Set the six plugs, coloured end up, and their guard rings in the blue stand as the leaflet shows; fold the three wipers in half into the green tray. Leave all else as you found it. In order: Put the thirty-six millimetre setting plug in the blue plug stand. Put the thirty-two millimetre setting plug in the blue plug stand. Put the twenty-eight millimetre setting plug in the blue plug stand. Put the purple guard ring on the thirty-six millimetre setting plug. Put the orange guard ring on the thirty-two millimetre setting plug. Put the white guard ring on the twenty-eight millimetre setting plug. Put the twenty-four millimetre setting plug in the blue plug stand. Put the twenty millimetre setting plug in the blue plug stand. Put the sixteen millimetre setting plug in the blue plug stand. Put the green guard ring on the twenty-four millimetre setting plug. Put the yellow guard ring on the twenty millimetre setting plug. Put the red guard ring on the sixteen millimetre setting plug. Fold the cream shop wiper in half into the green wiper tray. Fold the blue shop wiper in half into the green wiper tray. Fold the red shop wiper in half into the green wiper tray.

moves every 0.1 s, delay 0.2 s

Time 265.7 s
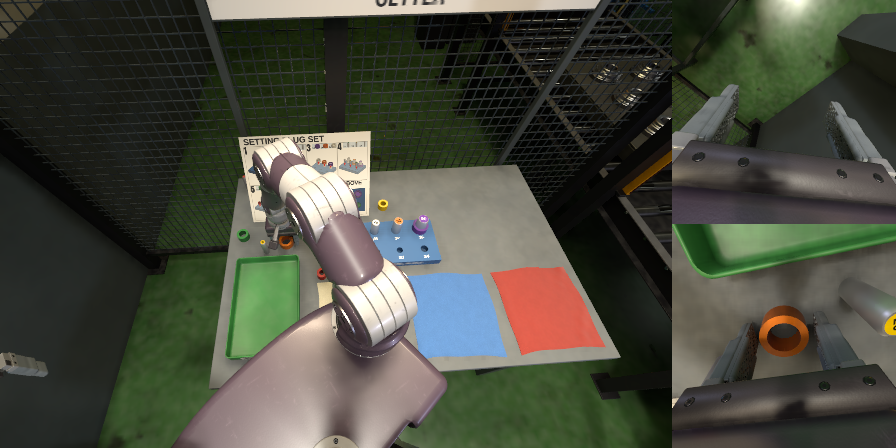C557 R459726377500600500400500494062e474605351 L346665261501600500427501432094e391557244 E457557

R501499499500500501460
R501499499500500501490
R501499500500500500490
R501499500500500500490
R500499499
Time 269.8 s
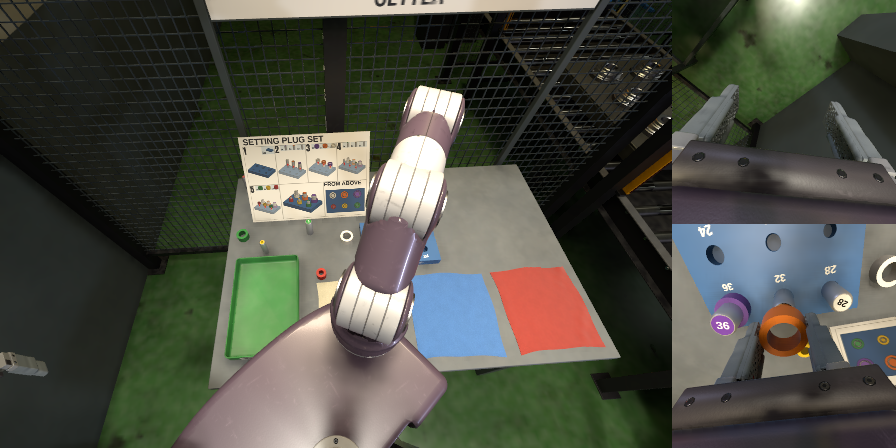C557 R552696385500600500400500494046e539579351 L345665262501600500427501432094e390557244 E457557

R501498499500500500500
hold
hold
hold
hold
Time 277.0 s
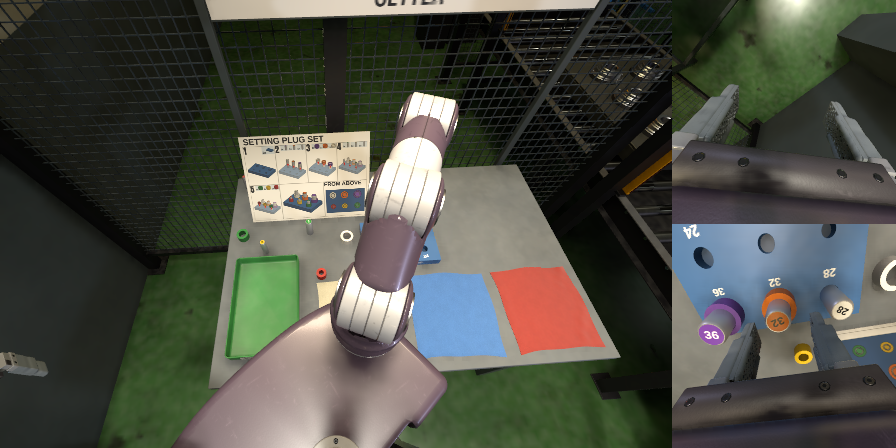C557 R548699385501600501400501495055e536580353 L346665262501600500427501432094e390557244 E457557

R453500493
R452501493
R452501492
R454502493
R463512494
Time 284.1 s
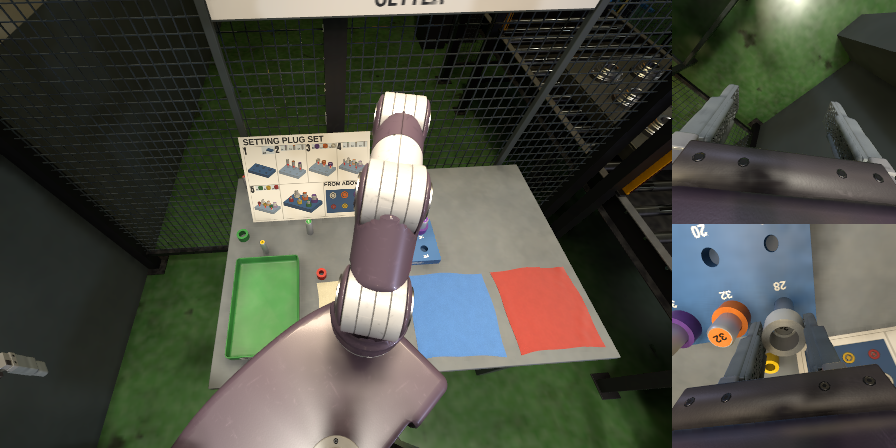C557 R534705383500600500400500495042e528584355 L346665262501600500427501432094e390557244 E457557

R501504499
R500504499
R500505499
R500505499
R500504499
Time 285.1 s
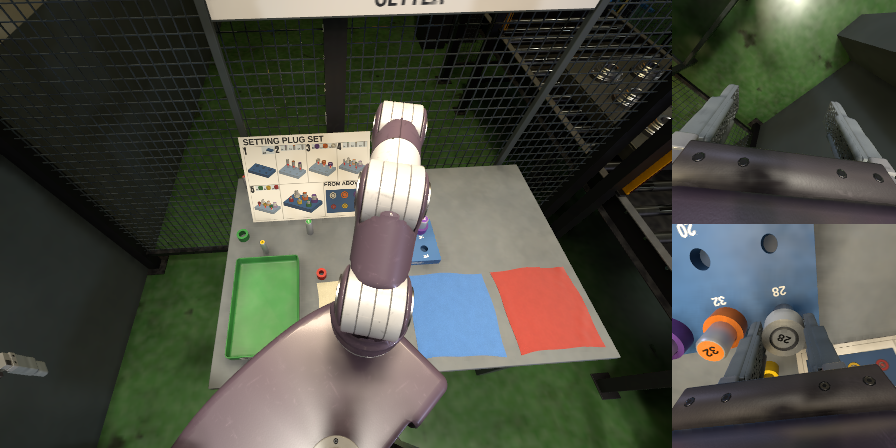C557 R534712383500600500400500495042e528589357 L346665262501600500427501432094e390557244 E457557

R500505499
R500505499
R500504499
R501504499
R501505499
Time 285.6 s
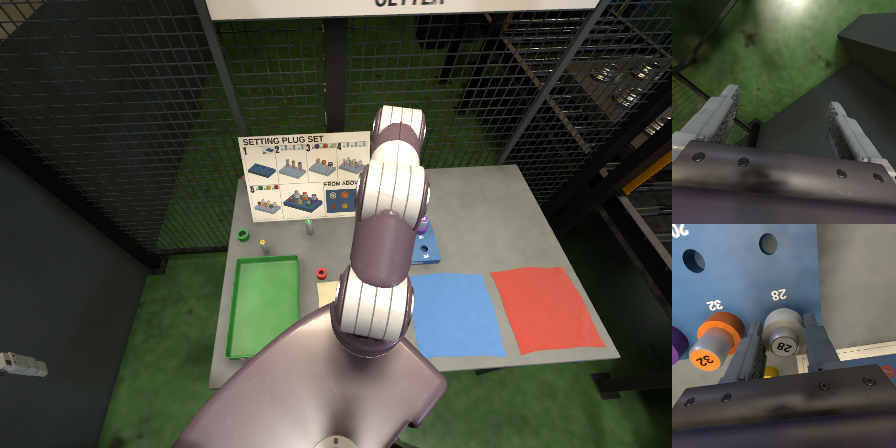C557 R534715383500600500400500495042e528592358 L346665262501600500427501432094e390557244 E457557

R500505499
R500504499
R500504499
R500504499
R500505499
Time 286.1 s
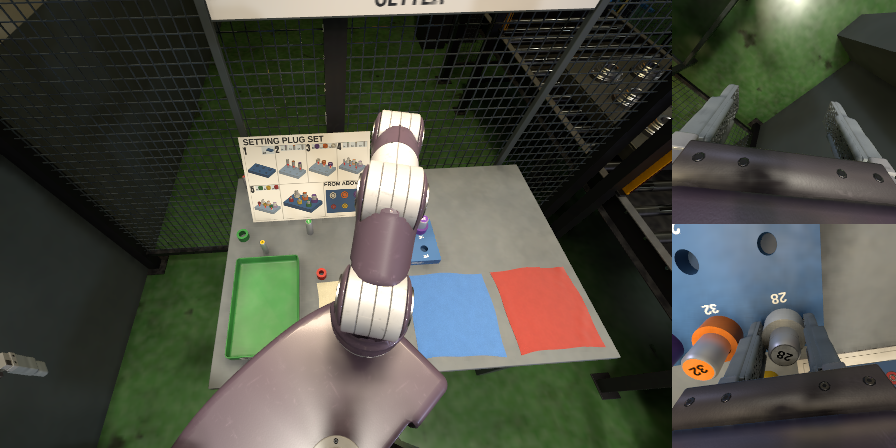C557 R534718383500600500400500495042e529595358 L346665262501600500427501432094e390557244 E457557

R501504499
R500499499
hold
hold
R501499499
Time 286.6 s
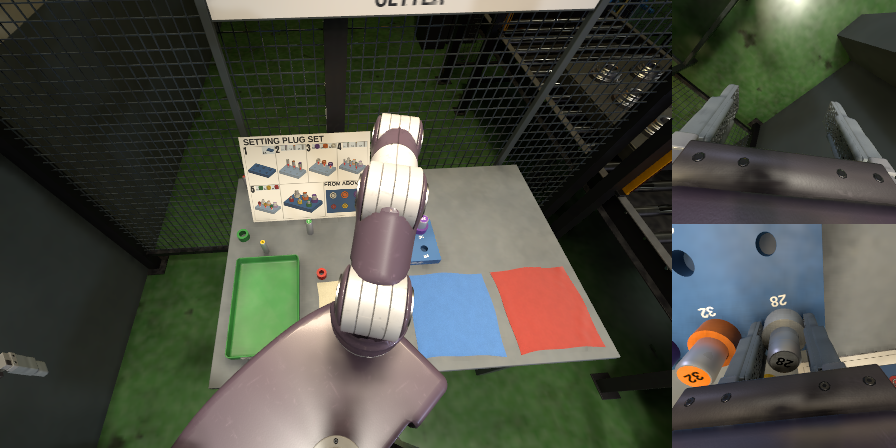C557 R534719384500600500400500495042e529596359 L346665262501600500427501432094e390557244 E457557

hold
hold
R500499499500500500514
R500499499500499500510
hold
R501499499500500500500
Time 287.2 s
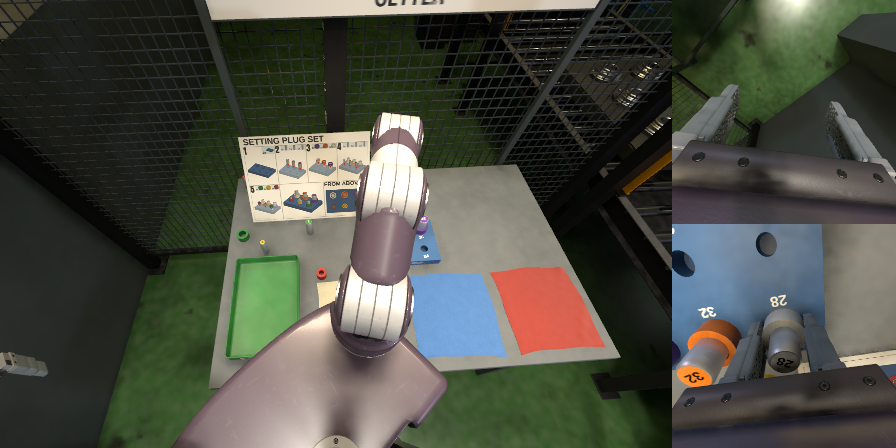C557 R534719383500600500400500494055e529596359 L346665262501600500427501432094e390557244 E457557

hold
hold
R500499499
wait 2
R500489499
R500477499
R499467499
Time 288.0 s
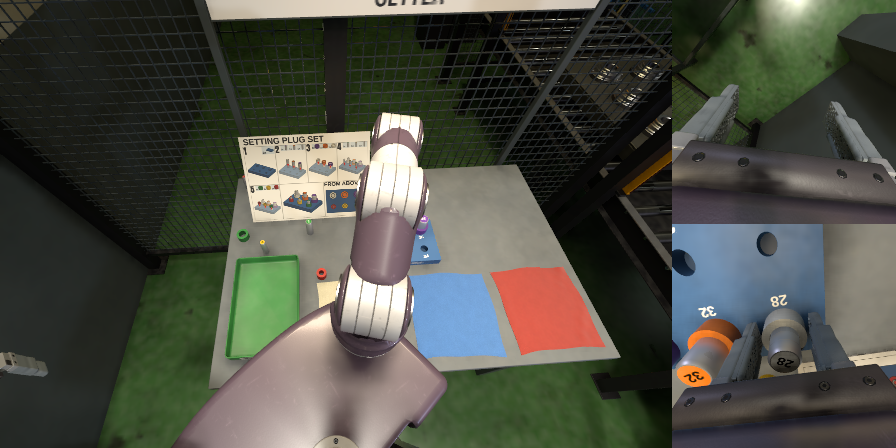C557 R534717383500600500400500494052e529594358 L346665262501600500427501432094e390557244 E457557

R498461498
R491465499
R482474500
R471486501
R462495501
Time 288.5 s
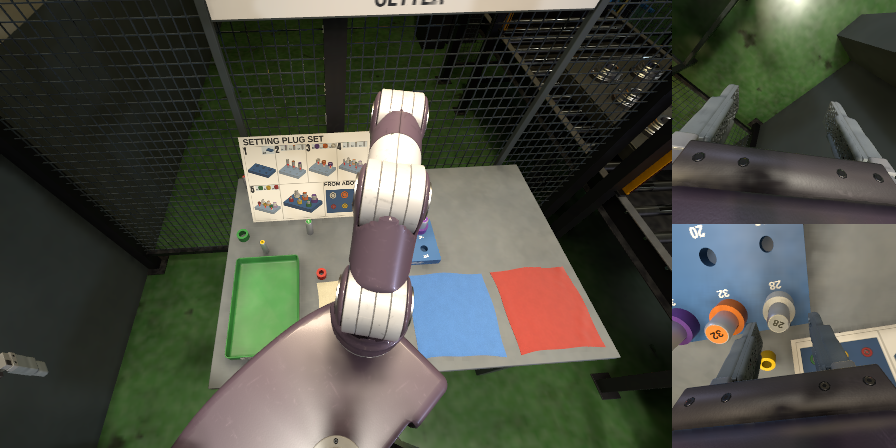C557 R530700384500600501400500494052e525579354 L346665262501600500427501432094e390557244 E457557

R457500501
R456501501
R457501501
R457500500
R456500501
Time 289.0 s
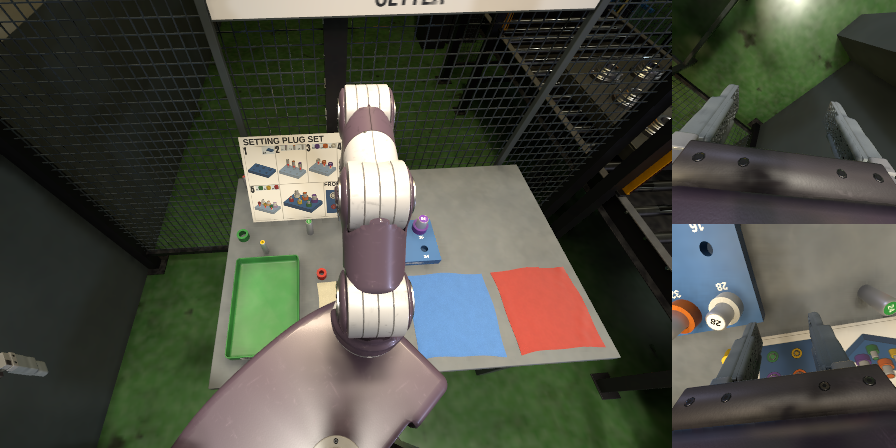C557 R508700385501600500400501494052e509579354 L346665262501600500427501432094e391557244 E457557

R456501501
R456501501
R458501502
R466500501
R477500500
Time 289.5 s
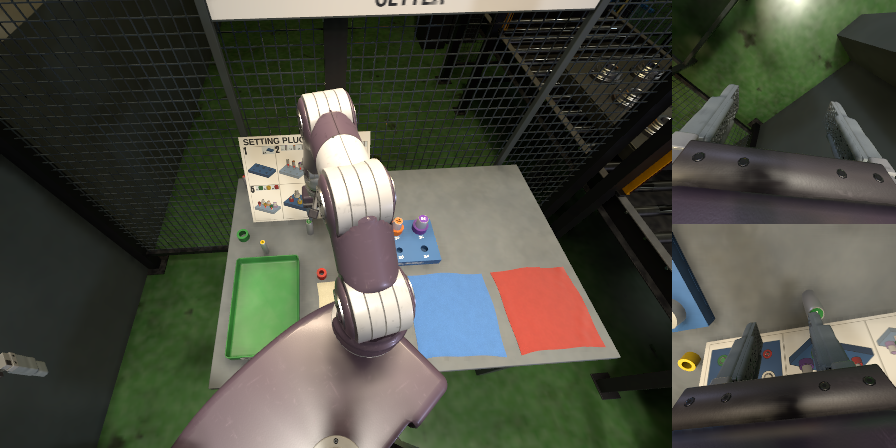C557 R485700386501600500400501494052e494582353 L346665262501600500427501432094e391557244 E457557

R489500500
hold
R500499500
hold
hold
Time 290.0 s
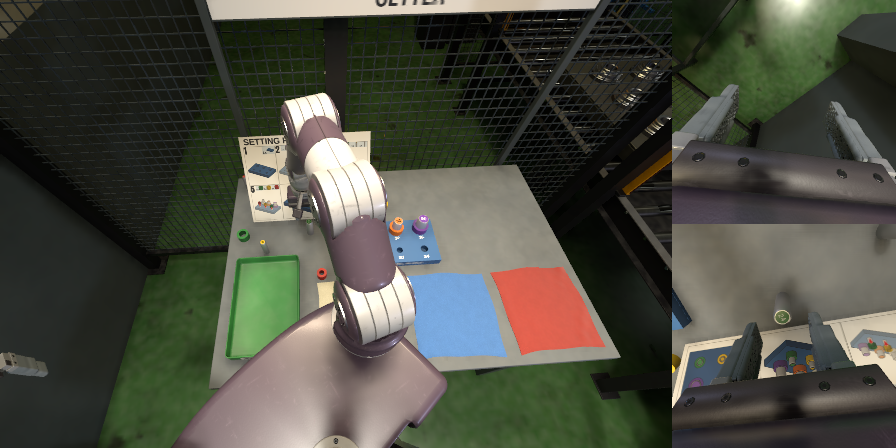C557 R478701387500600500400500494052e490583353 L346665261501600500427501432094e391557244 E457557

hold
hold
R502500499
hold
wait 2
R501505500500501500500
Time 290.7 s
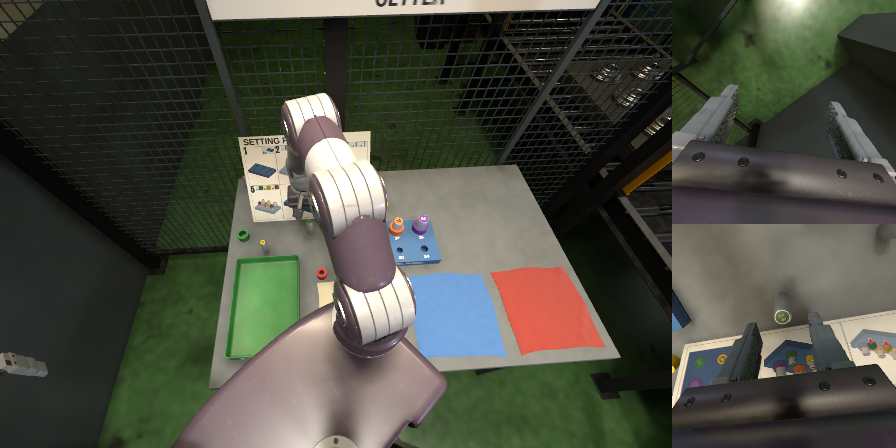C557 R478701387500600500400500494052e490583353 L346665261501600500427501432094e391557244 E457557

R501511501
R502518501
R502523501500500500500
R502525501
R502524500
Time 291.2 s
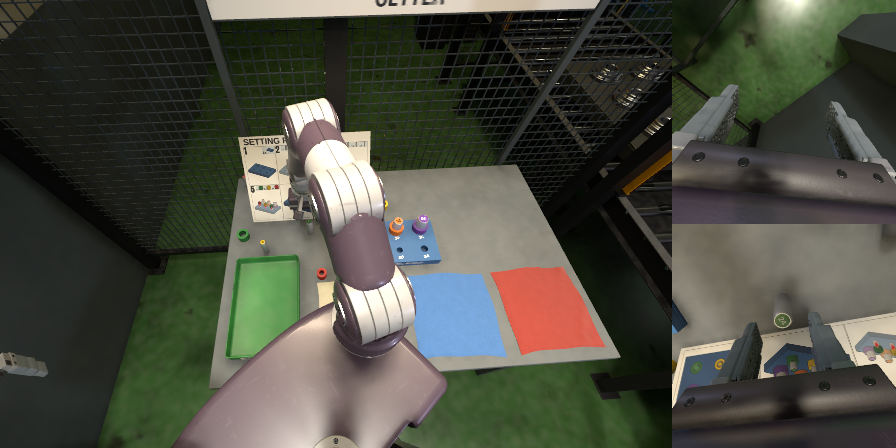C557 R479707387500600500400500495052e490590355 L346665262501600500427501432094e391557244 E457557

R501518500
R500512499
R500505499
R501501499
hold
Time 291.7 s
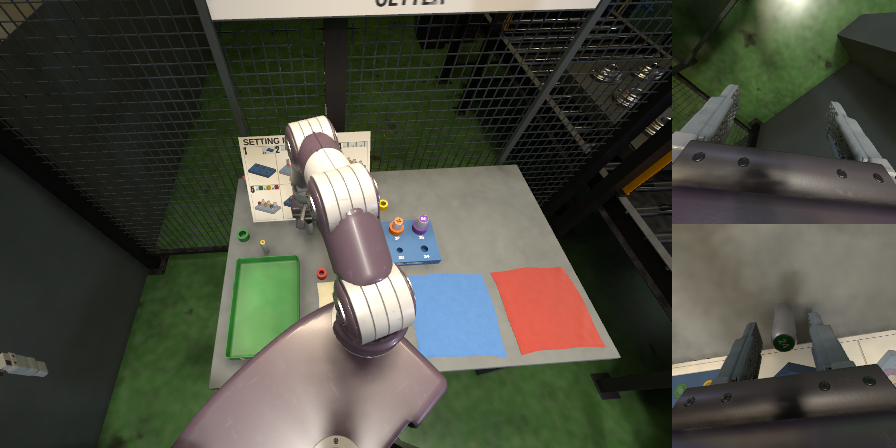C557 R479717387500600500400500495052e489598357 L346665261501600500427501432094e391557244 E457557

hold
R500499499500500500460
R500499499500500500460
R501499499500500500462
hold
hold
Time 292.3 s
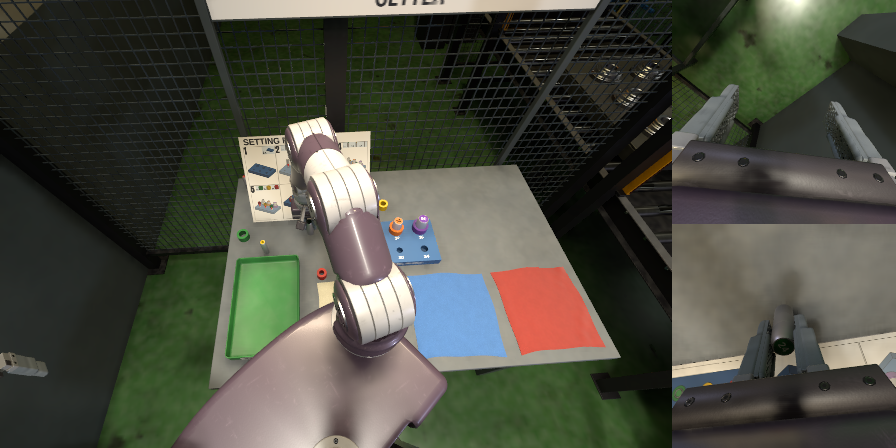C557 R479718387500600500400500495023e489598357 L346665261501600500427501432094e391557244 E457557

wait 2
R501489499
R501477499
R501465500
R503459498
R510462495
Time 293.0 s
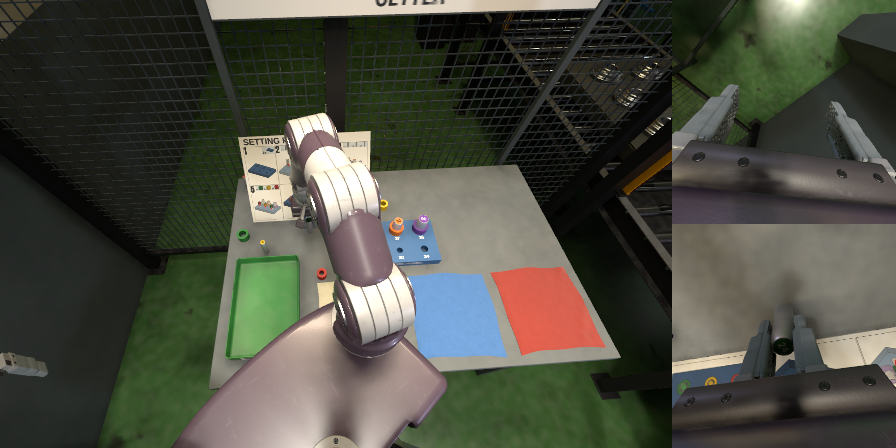C557 R479711387500600500400500495023e490590355 L346665261501600500427501432094e391557244 E457557

R518470492
R528481489
R536490486
R540495484
R543497483
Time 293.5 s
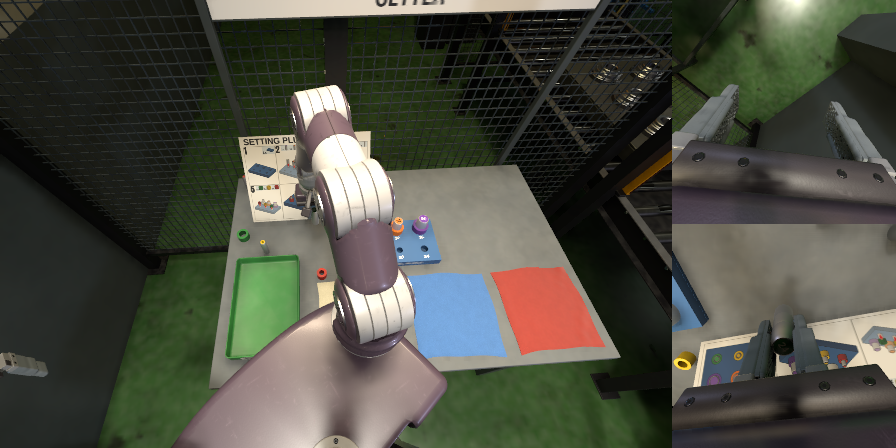C557 R488696384500600500400500495023e498576351 L346665261501600500427501432094e391557244 E457557

R544498482
R544498482
R543497483
R543498483
R544498484
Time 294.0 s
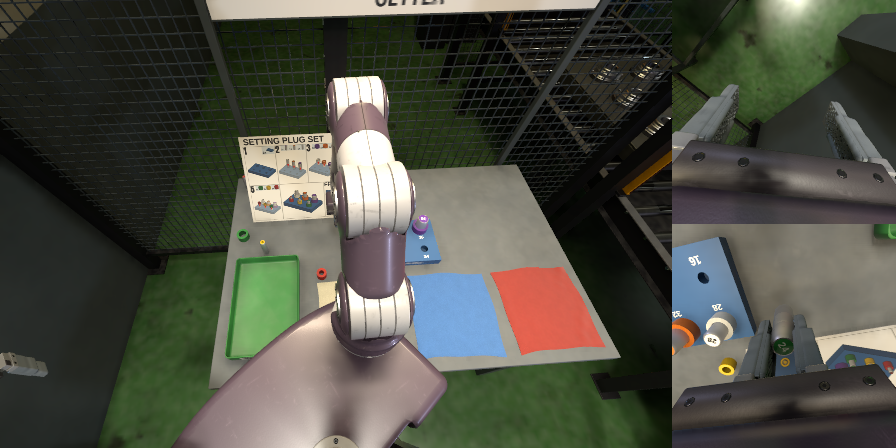C557 R511696374500600500400500495023e513572349 L346665262501600500427501432094e390557244 E457557

R545498486
R545499490
R546500494
R547501496
R547501498
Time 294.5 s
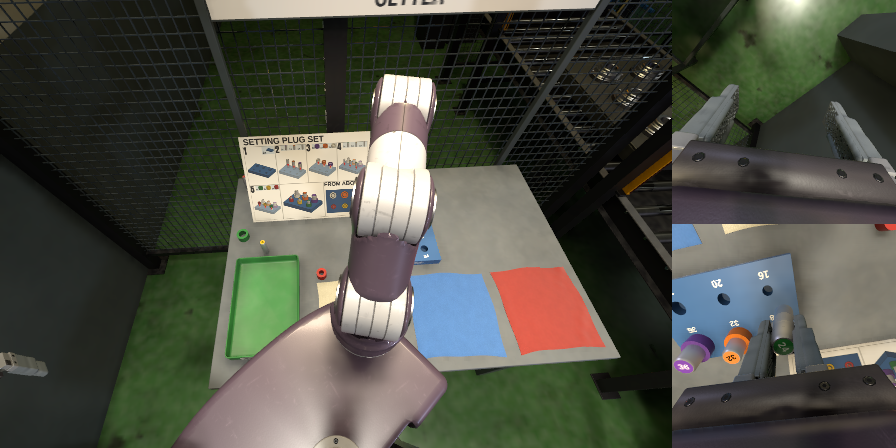C557 R534695368499600500400499495023e530571346 L346665262501600500427501432094e390557244 E457557

R547501499
R547501499
R547500500
R546501499
R541507500
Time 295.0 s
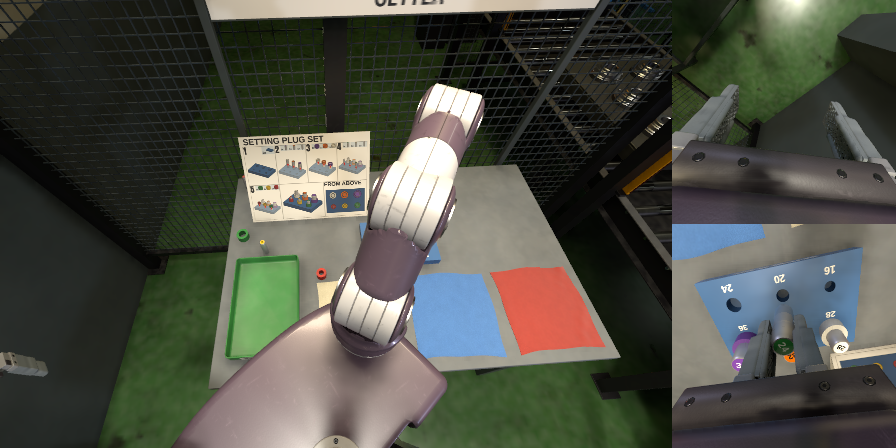C557 R558697367499600500400499495023e547575343 L346665262501600500427501432094e390557244 E457557

R532514499
R519517499
R507517499
R501510500
hold
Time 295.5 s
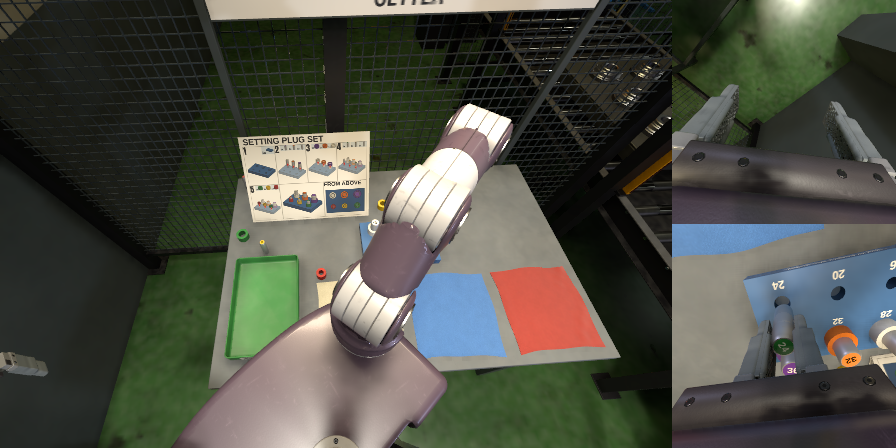C557 R574704367499600499400499495023e555584343 L345665262501600500427501432094e390557244 E457557

hold
R500498498
hold
hold
hold
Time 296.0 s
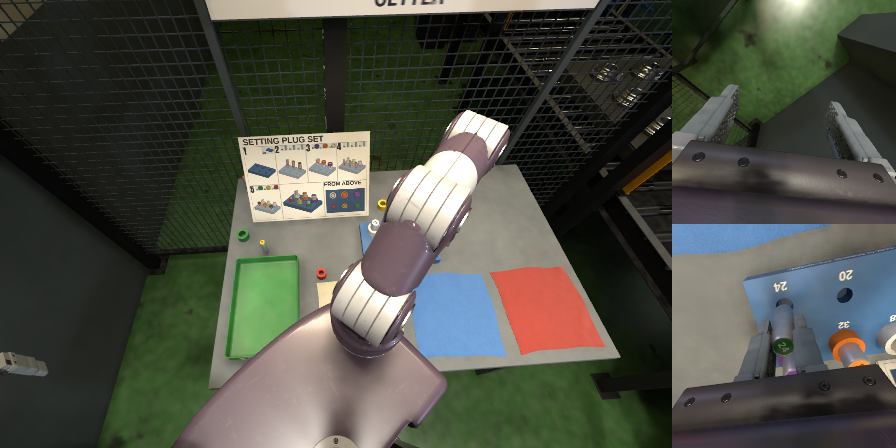C557 R574706367500600500400500495023e556585343 L345665262501600500427501432094e390557244 E457557

R499498498
hold
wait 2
R500499499
R499501499
R499503499
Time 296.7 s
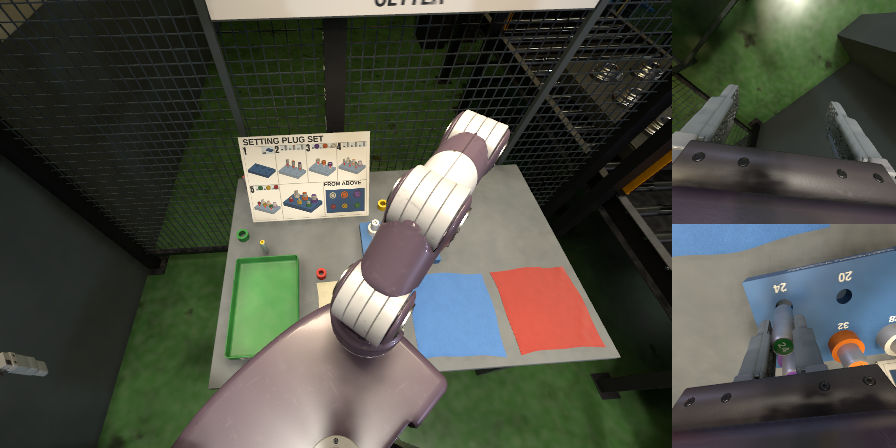C557 R574706367500600500400500495023e556585343 L345665262501600500427501432094e390557244 E457557

R500503499
R500503499
R500502499
R500502499
R500502499
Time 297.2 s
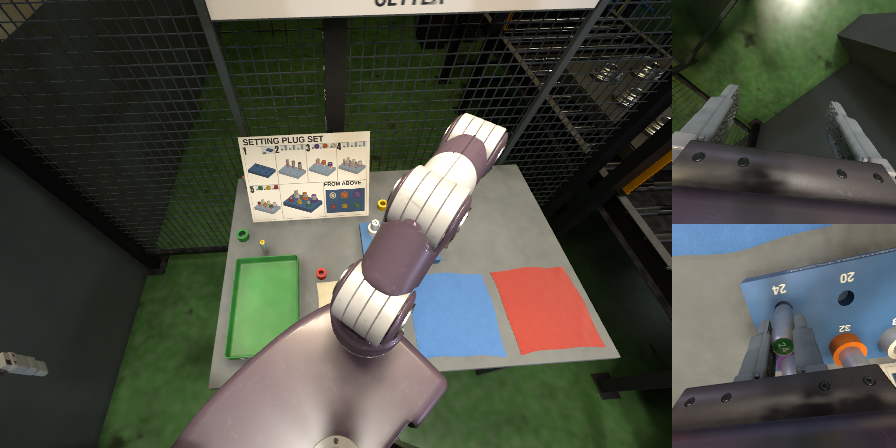C557 R574708367500600500400500495023e556587344 L345665262501600500427501432094e390557244 E457557

R500503498
R500503498
R500503498
R500503499
R500502499
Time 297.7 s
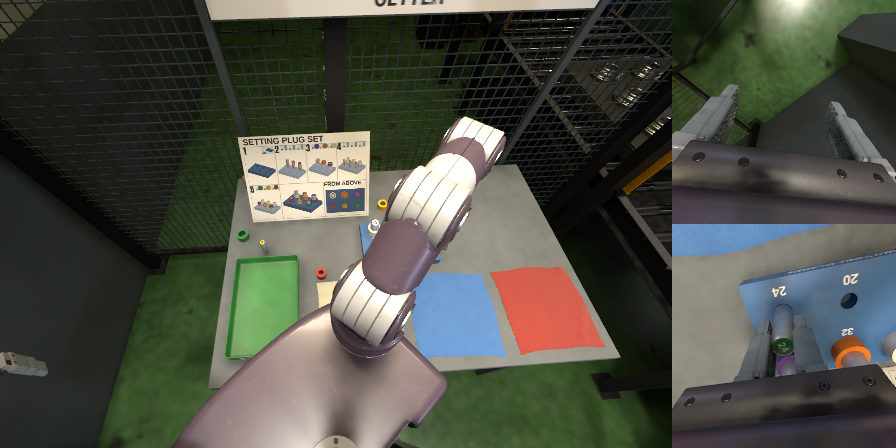C557 R574711367500600500400500495023e556589344 L345665262501600500427501432094e390557244 E457557

R500502499
R500503499
R500503499
R500502499
R500502499
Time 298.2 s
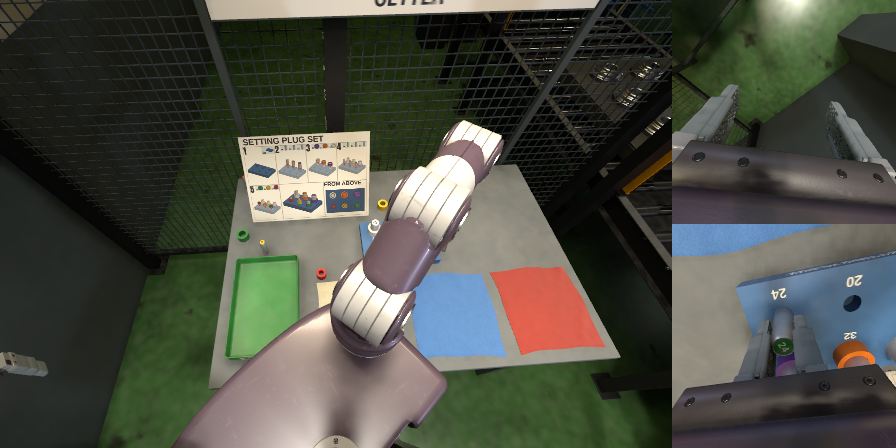C557 R574713367500600500400500495023e557591345 L345665262501600500427501432094e390557244 E457557

R500503498
R500503498
R500503499
R500502499
R500502499
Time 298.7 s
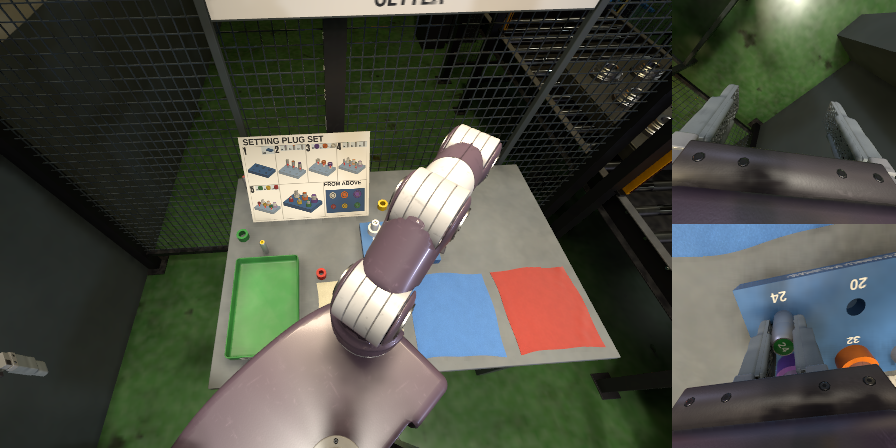C557 R574715367500600500400500495023e557593345 L345665262501600500427501432094e390557244 E457557

hold
hold
R501499500
hold
hold
